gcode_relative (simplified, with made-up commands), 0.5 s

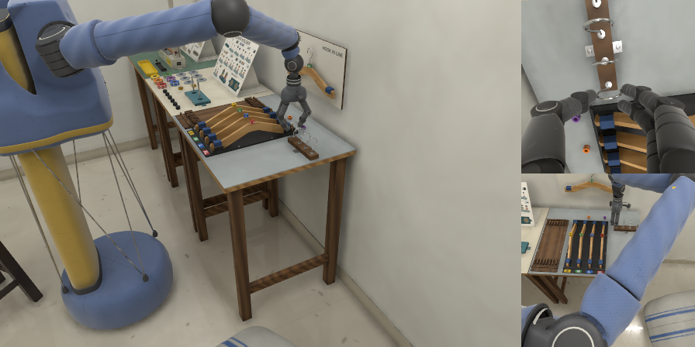R 877 -302 907, 0 0 -100, -99 17 0, 38, tips 0 -31 176, 15 32 178, -15 28 177. Base. Camera 152 -1672 1651, 32 78 -54, 91 -40 -4

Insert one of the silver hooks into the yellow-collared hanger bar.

G91 G1 X-15.9 Y29.4 Z35.2 A0.1 B0.0 C-1.0 S23.4
